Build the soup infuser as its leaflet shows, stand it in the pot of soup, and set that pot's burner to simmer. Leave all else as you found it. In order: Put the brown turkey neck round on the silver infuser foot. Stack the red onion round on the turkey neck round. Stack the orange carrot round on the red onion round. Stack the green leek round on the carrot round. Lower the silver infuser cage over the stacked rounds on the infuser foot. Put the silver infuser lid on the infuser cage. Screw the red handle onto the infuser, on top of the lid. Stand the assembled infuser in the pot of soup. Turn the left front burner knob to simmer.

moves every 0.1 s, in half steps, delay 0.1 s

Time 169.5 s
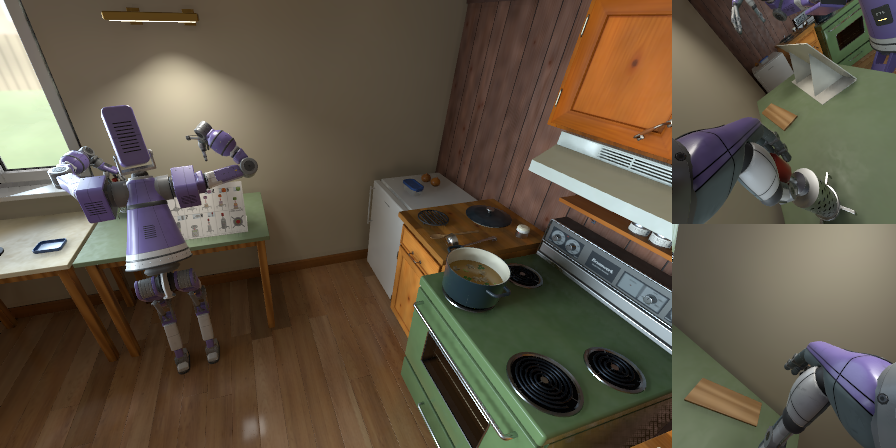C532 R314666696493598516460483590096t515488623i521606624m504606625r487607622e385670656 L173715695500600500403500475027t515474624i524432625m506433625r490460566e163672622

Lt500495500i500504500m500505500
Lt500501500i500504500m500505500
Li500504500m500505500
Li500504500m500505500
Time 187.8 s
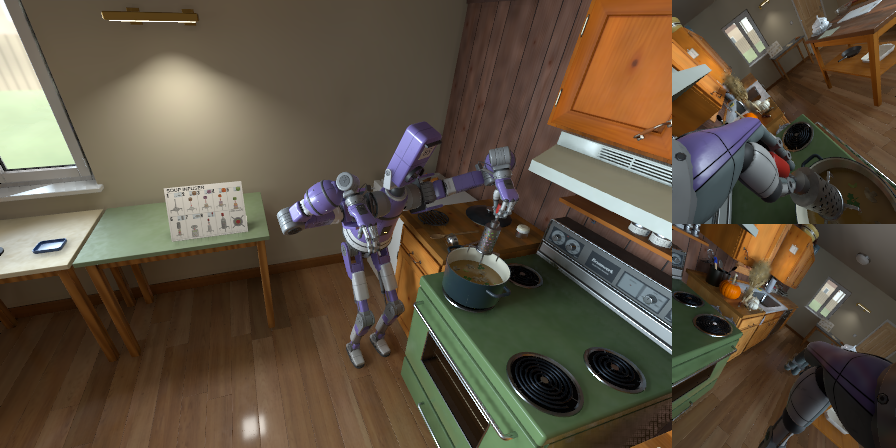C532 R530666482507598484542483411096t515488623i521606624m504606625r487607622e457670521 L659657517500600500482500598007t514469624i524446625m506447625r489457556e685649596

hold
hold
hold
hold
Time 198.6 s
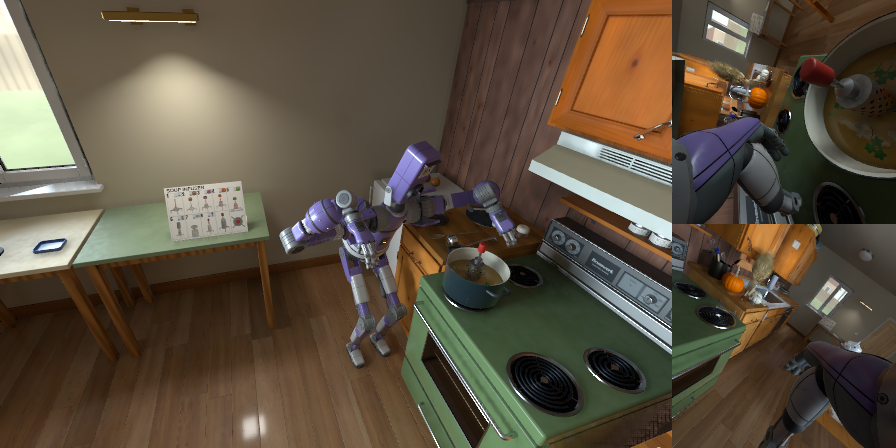C532 R530684482507599484542483411096t515488623i521606624m504606625r487607622e459690516 L691699537557581515484494598055t515488624i524419625m506418625r490460566e689686616

L570536538514500467500
L573538539514500467500
L574538541513502466500
L574538541513502466500
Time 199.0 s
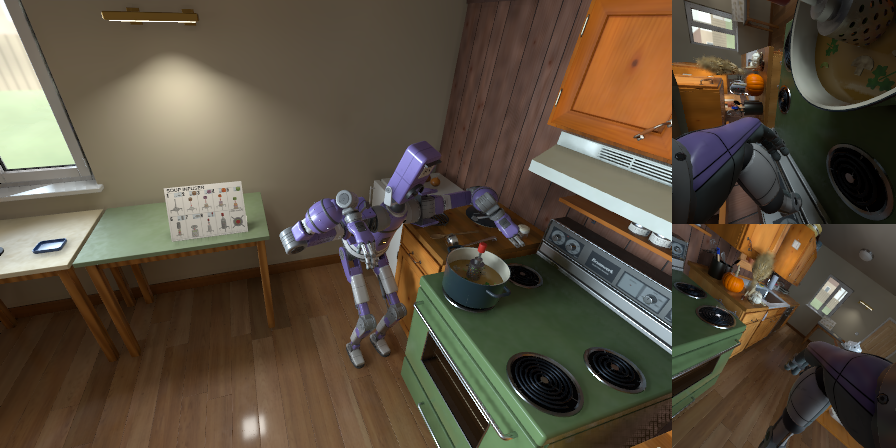C532 R530684482507599484542483411096t515488623i521606624m504606625r487607622e459690517 L707707546575562522482488598055t515488624i524419625m506418625r490460566e686693627

Re500498500 L571538540514500467500e476528553
L571538540514500467500
L573538539511502466500
L574540541512502468500
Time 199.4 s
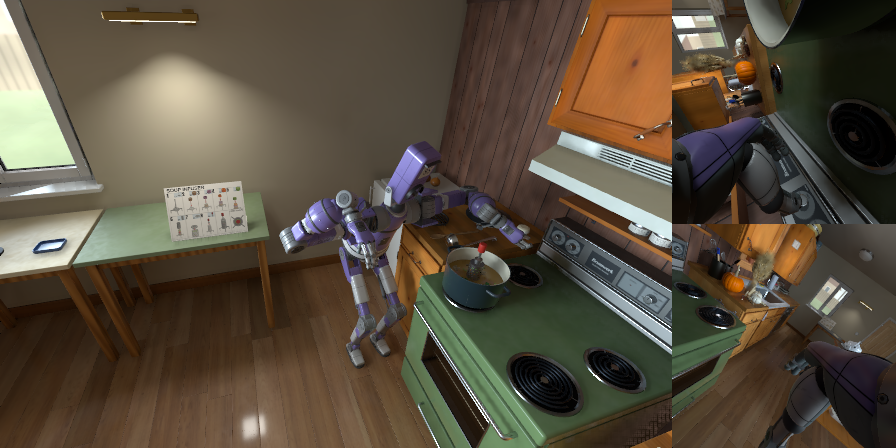C532 R530684482507599484542483411096t515488623i521606624m504606625r487607622e459690517 L724714555588539526479484596055t515488624i524419625m506418625r490460566e680697638

L574538541514502467500
L576538542513502466500
Re499500498 L578538541512502468500e483508521
L587536542511500471500e490508511
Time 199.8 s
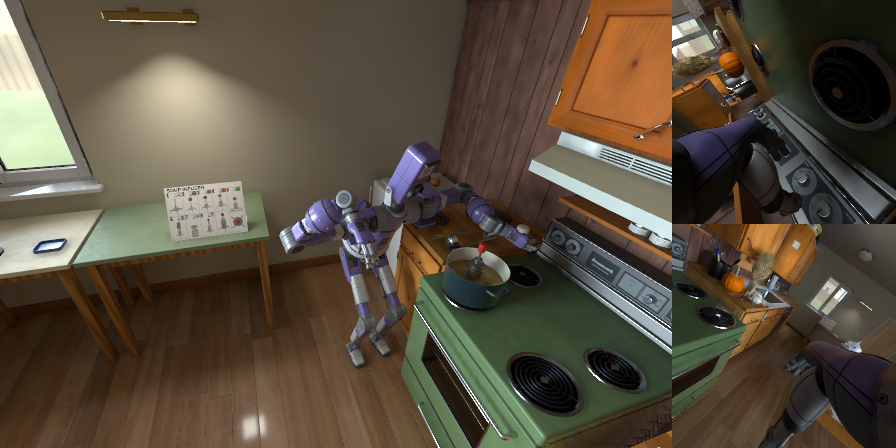C532 R530684482507599484542483411096t515488623i521606624m504606625r487607622e459690517 L741722564595514528475480595055t515488624i524419625m506418625r490460566e676698645

L593528539509500476500e496506502
Re501502497 L587518533506502484500
L583508528502502490500
L566502520501500497500
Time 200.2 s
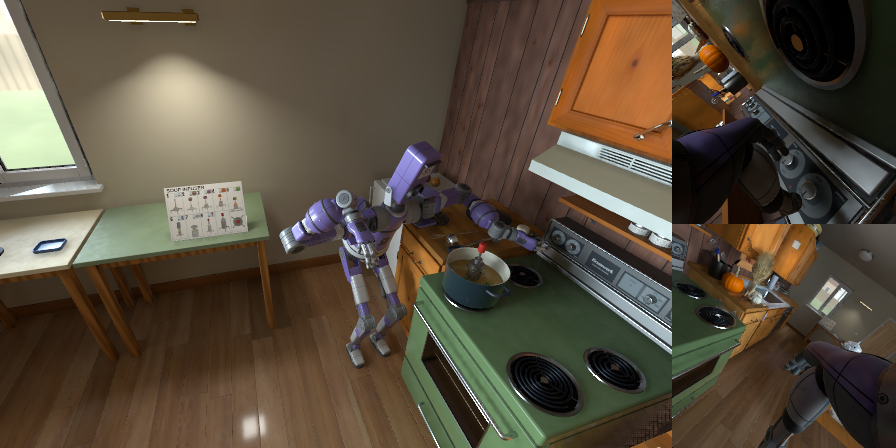C532 R530684482507599484542483411096t515488623i521606624m504606625r487607622e459690516 L760726571596500528473479594055t515488624i524419625m506418625r490460566e676699645

L543500511
L522498505
hold
hold
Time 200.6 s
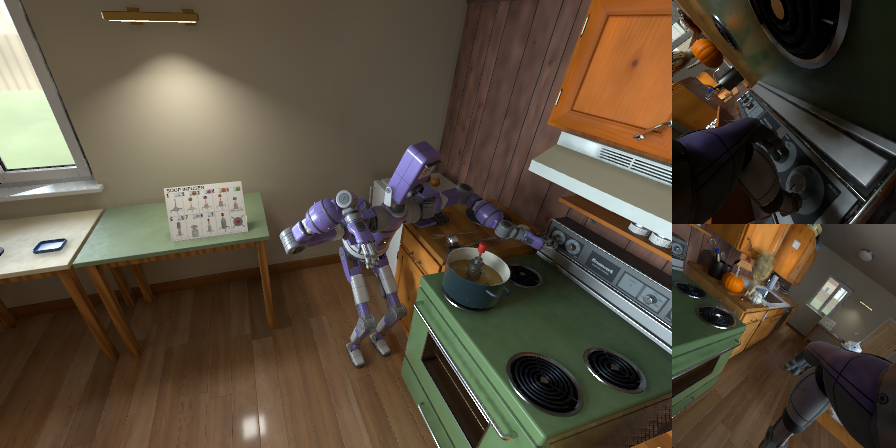C532 R530684482507599484542483411096t515488623i521606624m504606625r487607622e459690516 L766725573596500528473478594055t515488624i524419625m506418625r490460566e677699644

hold
hold
hold
hold
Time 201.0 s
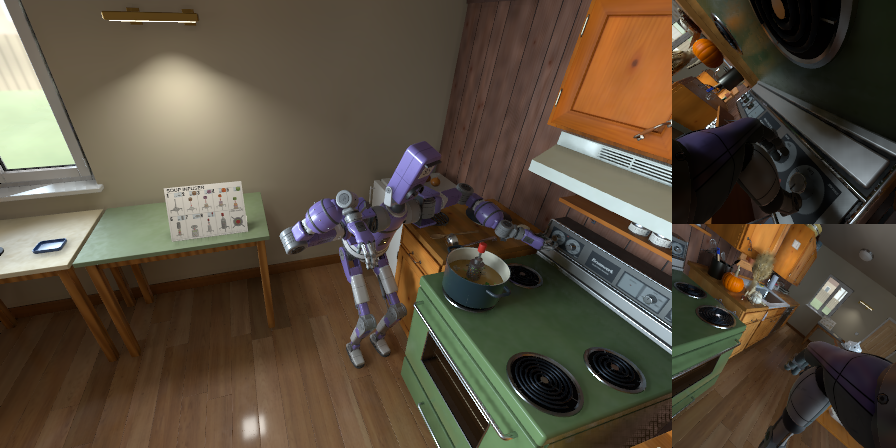C532 R530684482507599484542483411096t515488623i521606624m504606625r487607622e459690516 L766725573596500528473479594055t515488624i524419625m506418625r490460566e677699644

hold
hold
hold
hold
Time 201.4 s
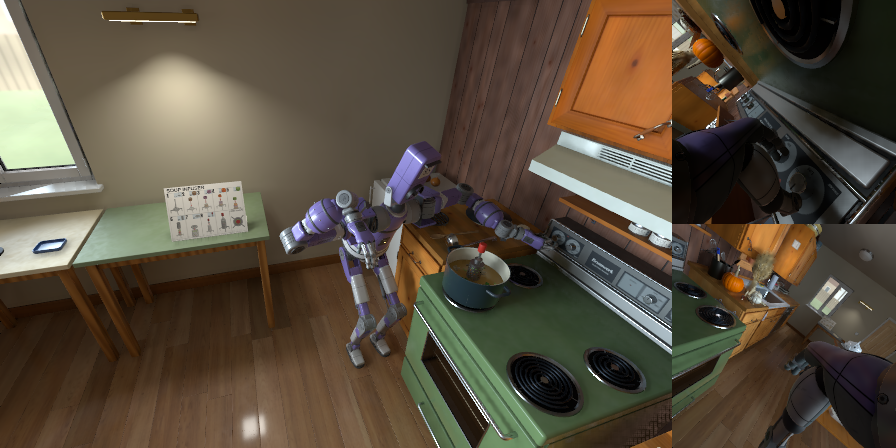C532 R530684482507599484542483411096t515488623i521606624m504606625r487607622e459690516 L766725573596500528473479594055t515488624i524419625m506418625r490460566e677699644

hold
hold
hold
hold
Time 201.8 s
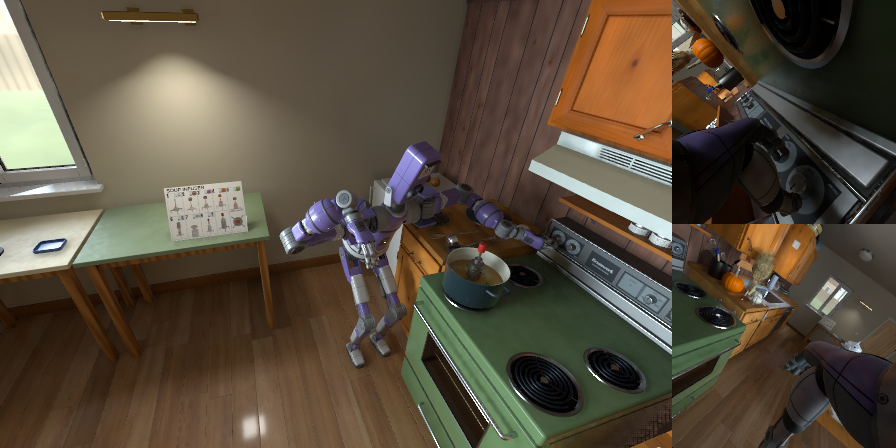C532 R530684482507599484542483411096t515488623i521606624m504606625r487607622e459690516 L766725573596500528473479594055t515488624i524419625m506418625r490460566e677699644

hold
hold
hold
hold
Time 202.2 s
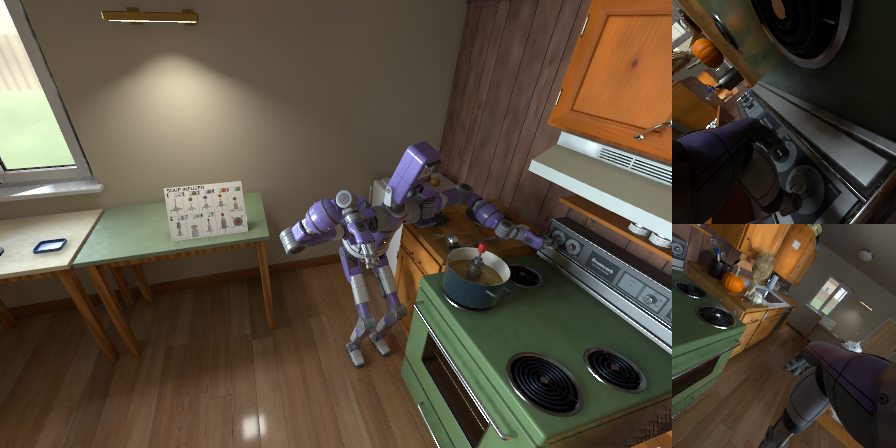C532 R530684482507599484542483411096t515488623i521606624m504606625r487607622e459690516 L766725573596500528473479594055t515488624i524419625m506418625r490460566e677699644

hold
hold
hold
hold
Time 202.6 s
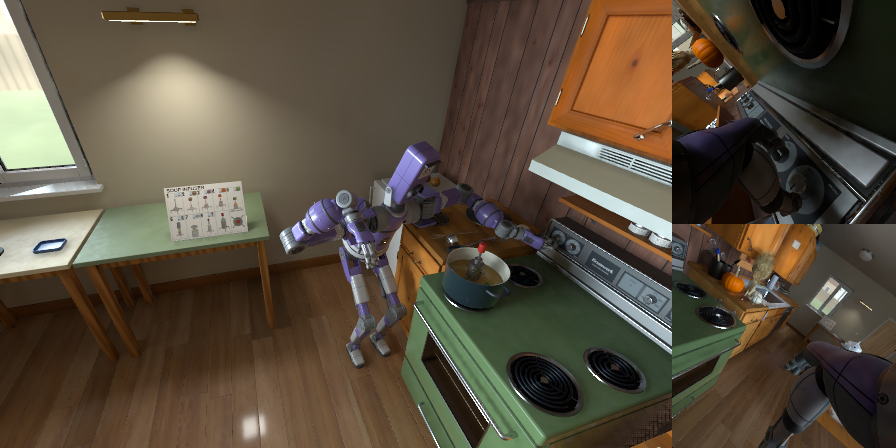C532 R530684482507599484542483411096t515488623i521606624m504606625r487607622e459690516 L766725573596500528473479594055t515488624i524419625m506418625r490460566e677699644

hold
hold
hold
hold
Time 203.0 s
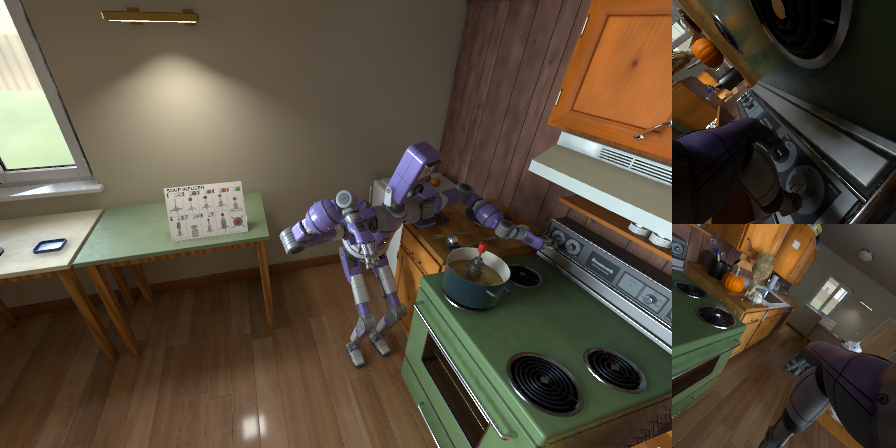C532 R530684482507599484542483411096t515488623i521606624m504606625r487607622e459690516 L766725573596500528473479594055t515488624i524419625m506418625r490460566e677699644

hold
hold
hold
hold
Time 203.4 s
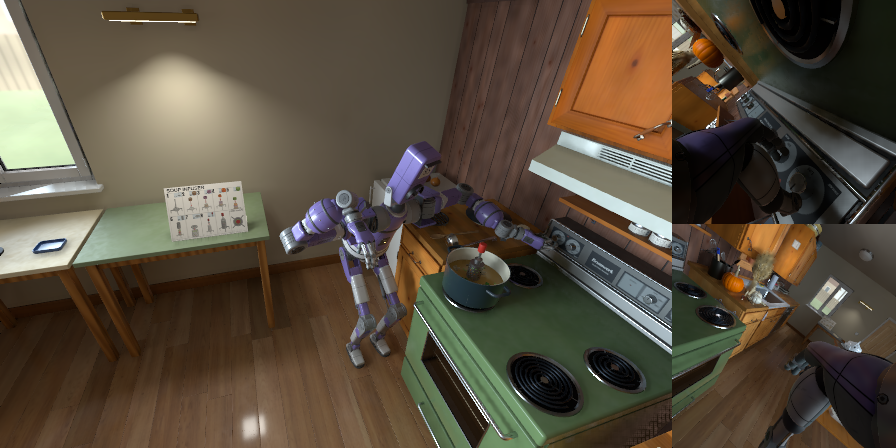C532 R530684482507599484542483411096t515488623i521606624m504606625r487607622e459690516 L766725573596500528473479594055t515488624i524419625m506418625r490460566e677699644

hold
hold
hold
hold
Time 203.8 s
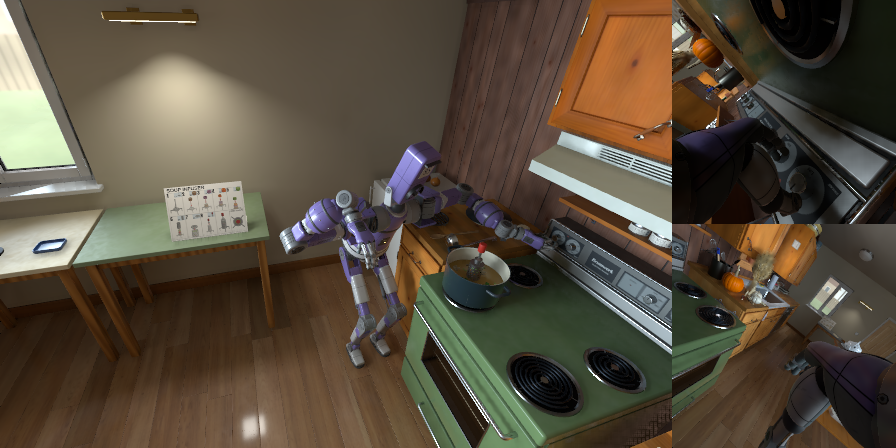C532 R530684482507599484542483411096t515488623i521606624m504606625r487607622e459690516 L766725573596500528473479594055t515488624i524419625m506418625r490460566e677699644

L516500506
L530500513
L534500513
L534500511
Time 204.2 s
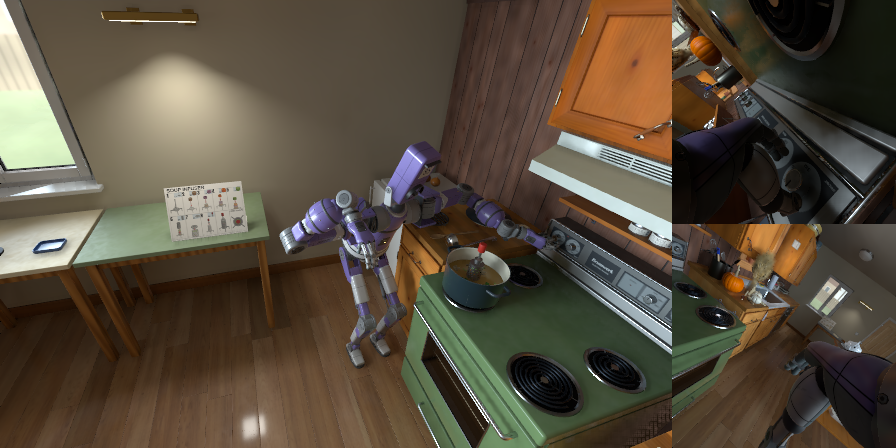C532 R530684482507599484542483411096t515488623i521606624m504606625r487607622e459690516 L771725575596500528473479594055t515488624i524419625m506418625r490460566e678699643

L533500509
L527500507
L516498506
hold
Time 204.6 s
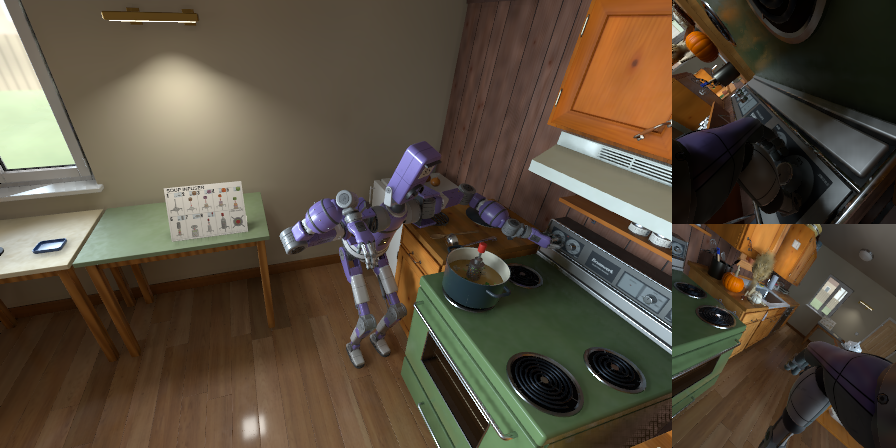C532 R530684482507599484542483411096t515488623i521606624m504606625r487607622e459690516 L776725576596500528473479594055t515488624i524419625m506418625r490460566e679698641

L501500502
hold
hold
hold
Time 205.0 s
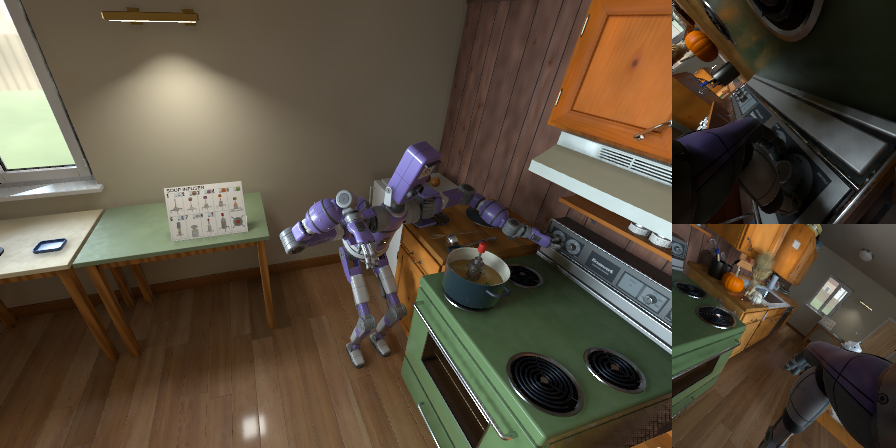C532 R530684482507599484542483411096t515488623i521606624m504606625r487607622e459690516 L777725576596500528473479594055t515488624i524419625m506418625r490460566e679698641

Lt500497500i500502500m500502500
Lt500494500i500505500m500504500
hold
Lt500496500i500505500m500504500
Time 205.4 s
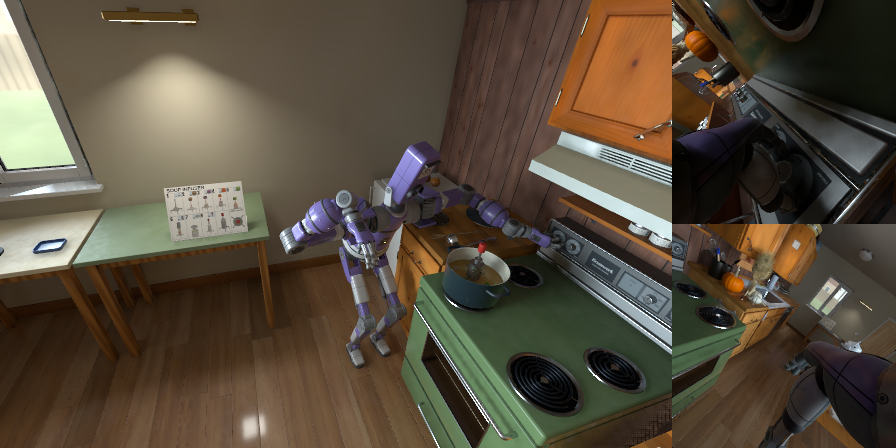C532 R530684482507599484542483411096t515488623i521606624m504606625r487607622e459690516 L777725576596500528473479594047t515484624i524422625m506421625r490460566e679698641

Lt500496500i500505500m500504500
Li500505500m500504500
Lt500497500i500505500m500504500
Lt500497500i500504500m500504500
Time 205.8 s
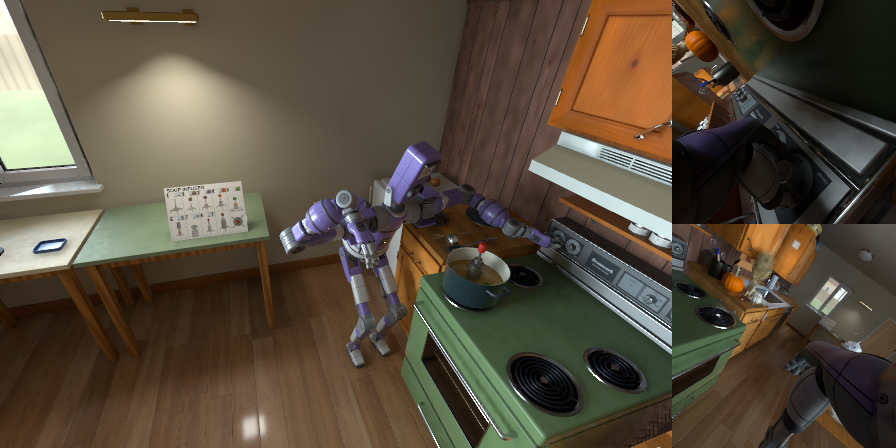C532 R530684482507599484542483411096t515488623i521606624m504606625r487607622e459690516 L777725576596500528473479594038t515480624i524428625m506426625r490460566e679698641

Lt500497500i500504500m500504500
Lt500497500i500504500m500504500
Lt500497500i500504500m500504500
Lt500501500i500500501m500504500
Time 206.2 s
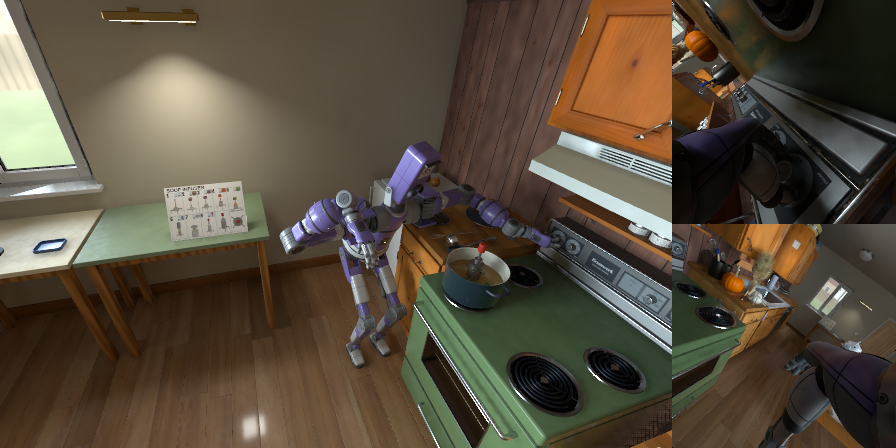C532 R530684482507599484542483411096t515488623i521606624m504606625r487607622e459690516 L777725576596500528473479594031t515478624i524432625m506431625r490460566e679698641

Li500499500m500504500
L500500500t500494499i499504499m500502500r500500499
Lt501479495i499511497m500508497r500500497
Lt502474493i499513496m499510496
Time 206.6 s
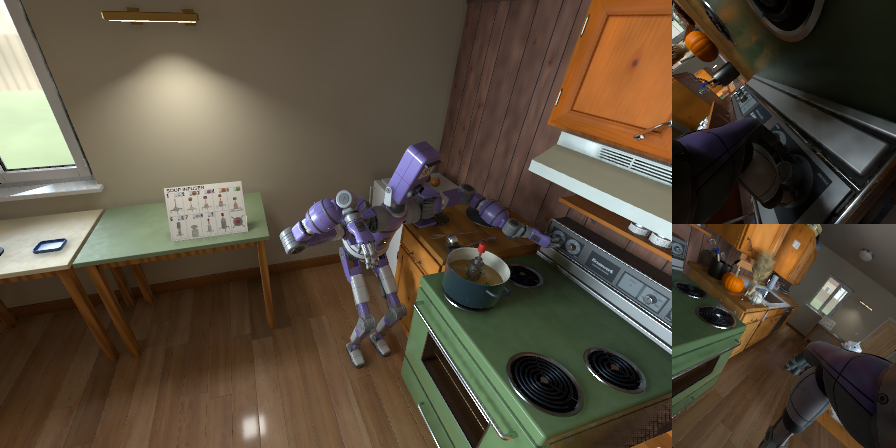C532 R530684482507599484542483411096t515488623i521606624m504606625r487607622e459690516 L777725576596500528473479594029t515477624i524433625m506433625r490460565e679698641

Li499513496m499511495r500500497
Lt502474492i498513496m499512495r500500497
Lt503472491i497514496m500514495r500500497
Lt503471490r500500497
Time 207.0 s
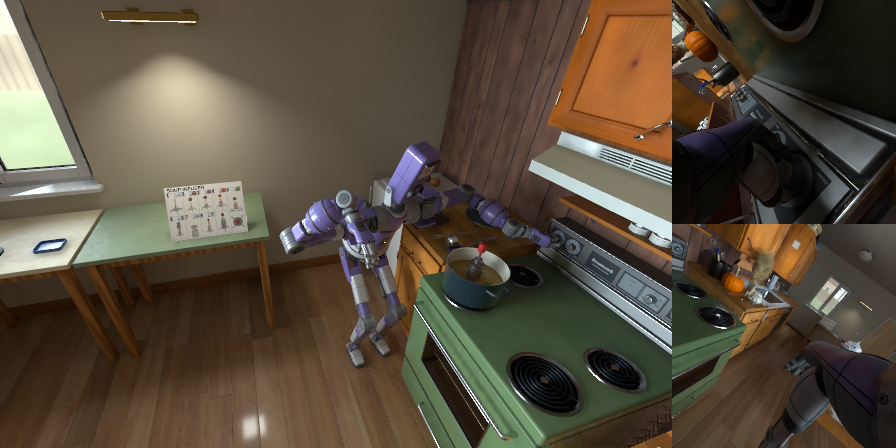C532 R530684482507599484542483411096t515488623i521606624m504606625r487607622e459690516 L776725576596500528473479594027t515475624i524435625m506433625r490460561e679698641

Lt503470490i497515495m500515494r500500497
hold
Lt503469489i498516495r500499497
L500498500509500500500t504468489
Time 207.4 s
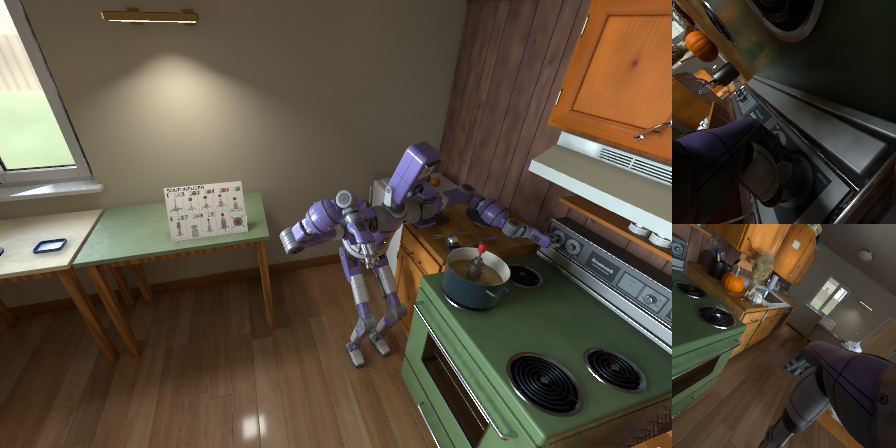C532 R530684482507599484542483411096t515488623i521606624m504606625r487607622e459690516 L776725576596500528473479594027t515475624i524435625m506433625r490459558e679698641

L502498499520500504500t504467488m500516493
L502500499533500509500i497517494r500499499
L502500499543500511500t502465486i497518494m499517493
L503500501548500513500t501462484i497520493m499518492r500498499
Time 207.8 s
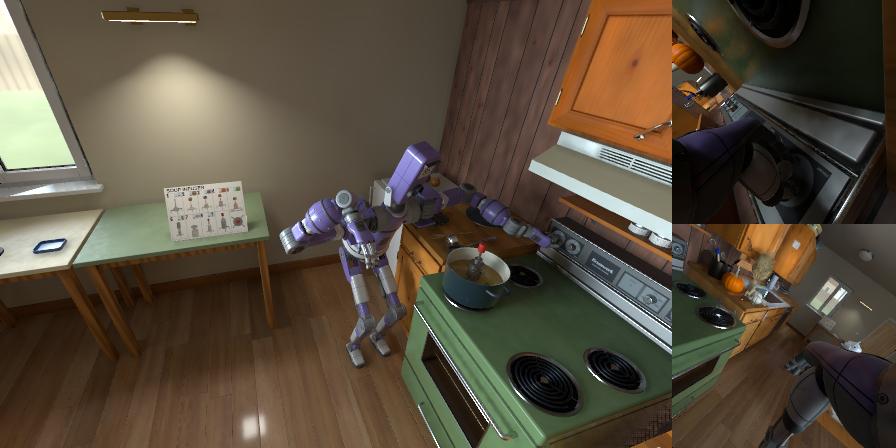C532 R529684482507599484542483411096t515488623i521606624m504606625r487607622e459690516 L776725576596499528475457587026t518475624i524434625m506433625r490458556e680696639

L502500499548500513500
L502500499548500513500
L502500499551500514500t501463484
L502500499551500514500
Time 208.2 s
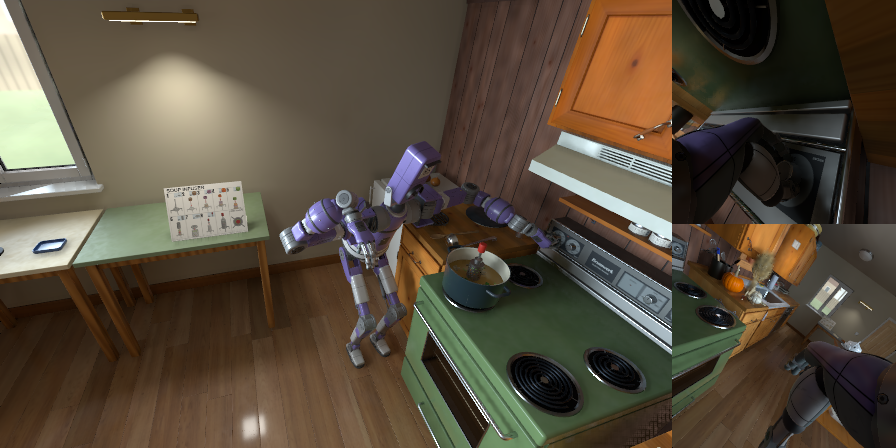C532 R530684482507599484542483411096t515488623i521606624m504606625r487607622e459690516 L776725576596499527481427565026t517475624i525435625m506433625r490456555e682694635

L502500499550498512500
L502500499548498513500
L502500499548500513500
L503498497548500513500
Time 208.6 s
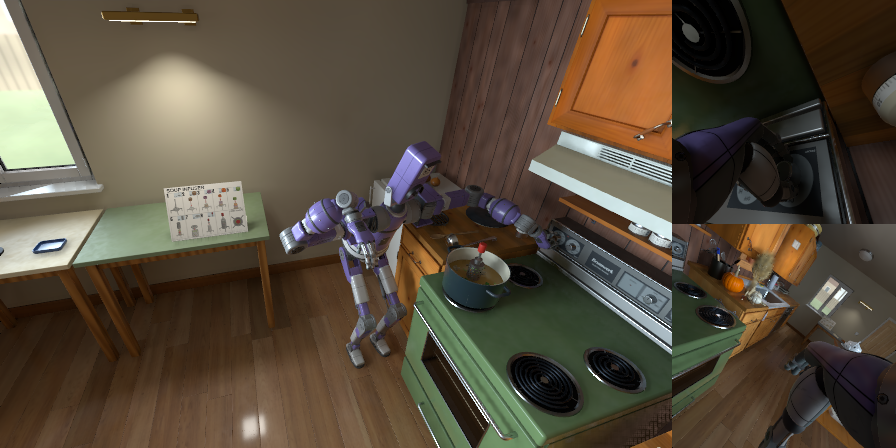C532 R530684482507599484542483411096t515488623i521606624m504606625r487607622e459690516 L776725577596499527489407535026t517475624i525435625m506433625r490456555e686695628

L503500497550500512500
L503500497550500512500
L503500497550500512500
L503500497549500511500e515500456
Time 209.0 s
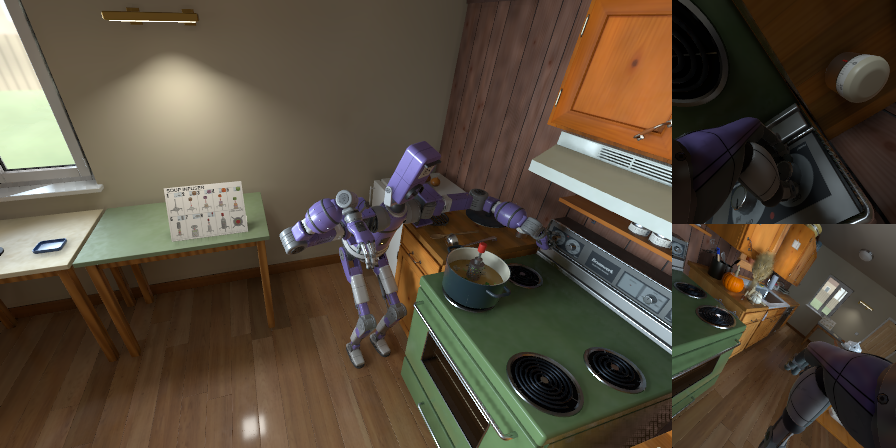C532 R529684482507599484542483411096t515488623i521606624m504606625r487607622e459690516 L776725577597499526499400499026t517475624i525435625m506433625r490456555e689696619

Re498500501 L503500497549500511500
L503500497550500512500
L503500497550500512500
L503500497550500512500t500463484
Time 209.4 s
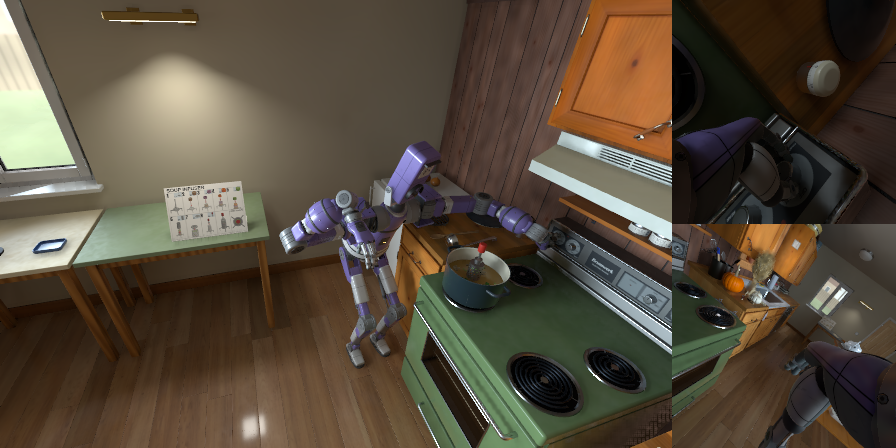C532 R529684482507599484542483411096t515488623i521606624m504606625r487607622e459690516 L776725577597499526509407463026t517475624i525435625m506433625r490456555e691697610

L503500497550500512500
L502500495550502512500
L502502495549502511500
L502502495549502511500
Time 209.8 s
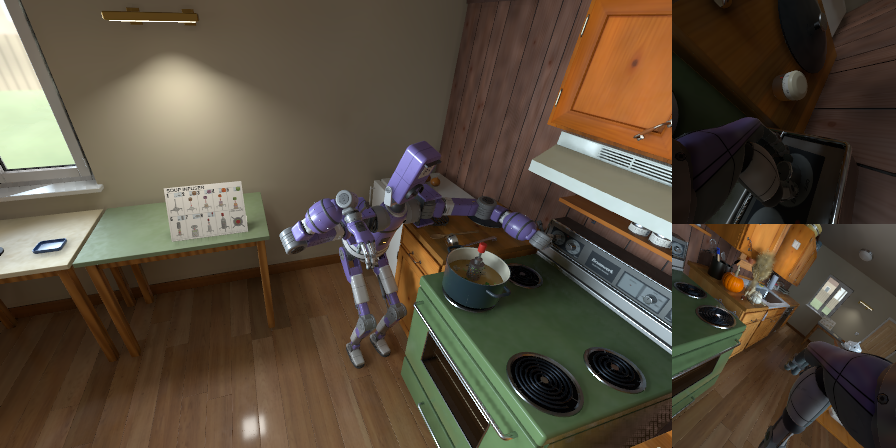C532 R529684482507599484542483411096t515488623i521606624m504606625r487607622e459690516 L776725577597499525517428433026t516475624i525435625m506433625r490456555e691699601

L504502494550502512500e501504460
L504502494550502512500
L504502494550502512500
L502502495550502512500
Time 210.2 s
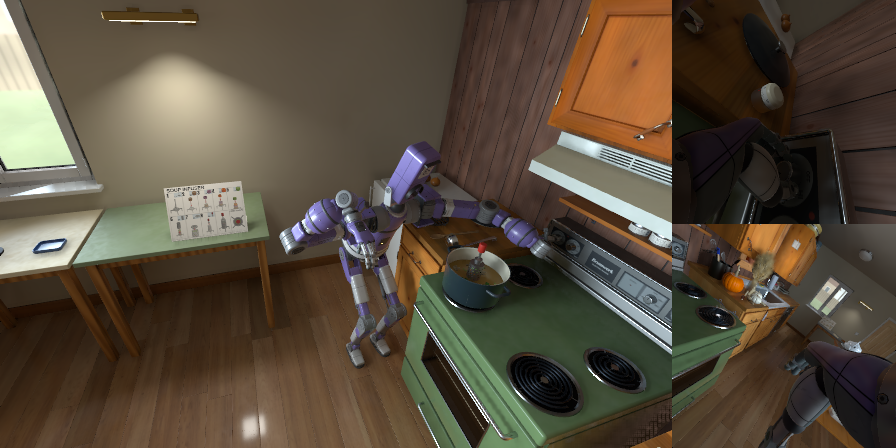C532 R529684482507599484542483411096t515488623i521606624m504606625r487607622e460690516 L776725577597500525523459412026t516475624i525435625m506433625r490456555e691700594

L502502495547502512500
L502502495540502510500
L502502495530502508500
L503504497517502503500
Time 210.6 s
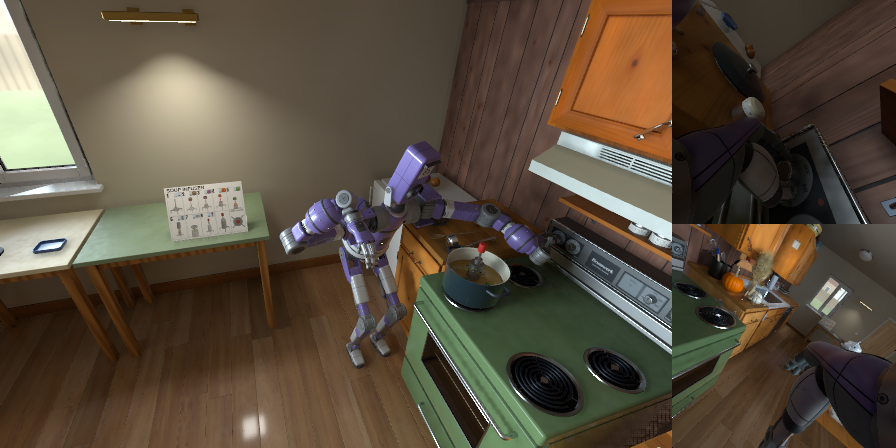C532 R529684482507599484542483411096t515488623i521606624m504606625r487607622e460690516 L776725577597501526526487404026t515475624i525435625m506433625r490456555e691702590

L503504497
hold
hold
hold
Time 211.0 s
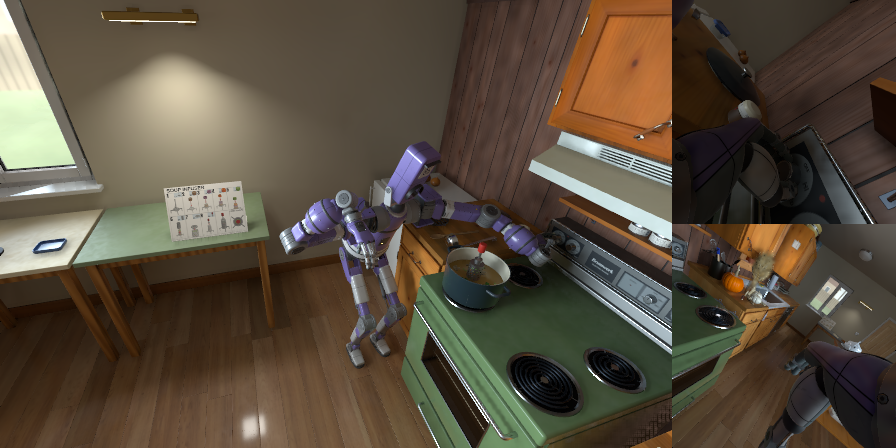C532 R529684482507599484542483411096t515488623i521606624m504606625r487607622e460690516 L776725577597500526526490404026t516475624i525435625m506433625r490456555e691702590

hold
Lt500478494i497511497m500511496
Lt500498500i500501500m500501500
Lt500501500i500499500m500499500
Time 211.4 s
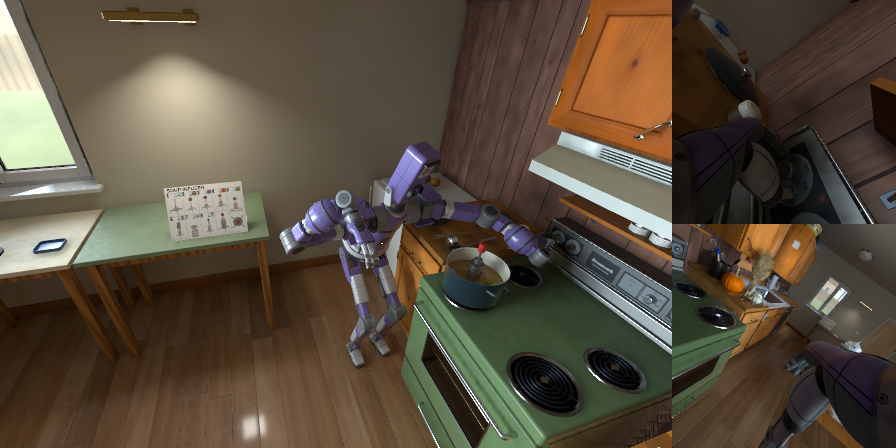C532 R529684482507599484542483411096t515488623i521606624m504606625r487607622e460690516 L776725577597500526526490404027t516475624i525434626m506432625r490456555e691702590

Lt500501500i500499500m500498500
Lt499502500i500499500m500498500
Lt499503500i500499500m500498500
Lt499507499i499493499m500492499r500502503
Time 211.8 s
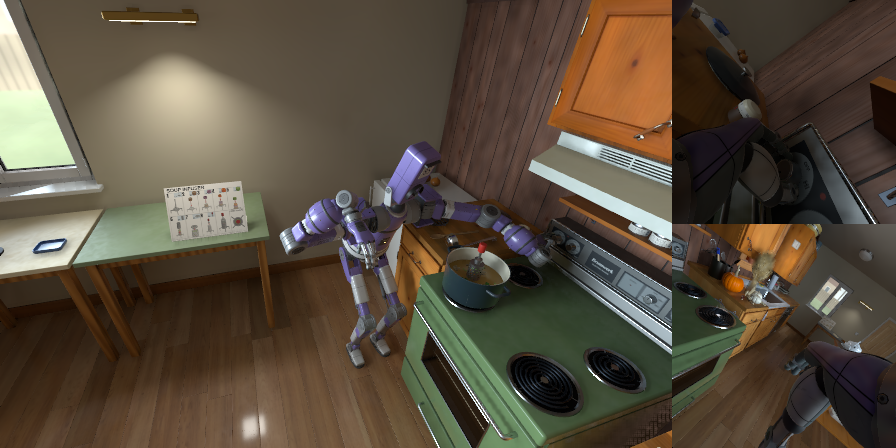C532 R530684482507599484542483411096t515488623i521606624m504606625r487607622e460690516 L776725576597500525525490404033t516478624i526431626m506429626r490456555e691702590

Lt500510500i499487499m500488500r500501505
Lt500514500i497481499m500484500r500501505
Lt500513500i498485500m500486500r500501506
Li499492500m500492500r500501505
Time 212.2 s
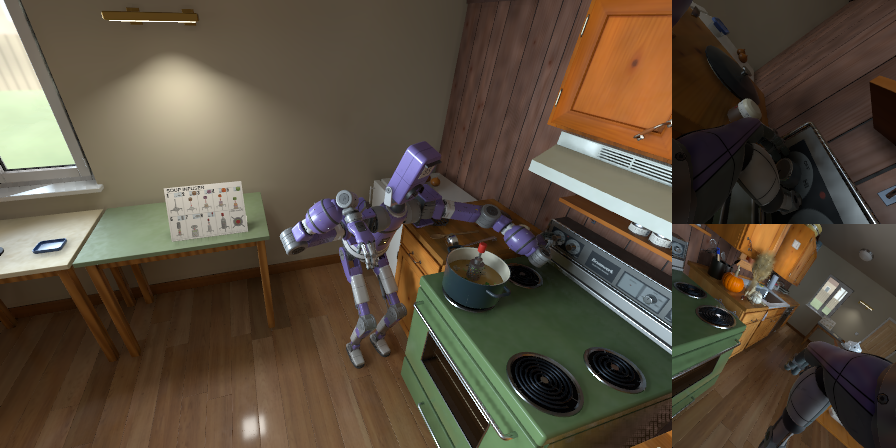C532 R530684482507599484542483411096t515488623i521606624m504606625r487607622e460690516 L777725576597500525525490404064t515491624i524413625m506413625r490458561e691702590

Lm500497500r500501504
Lr500501503
hold
hold
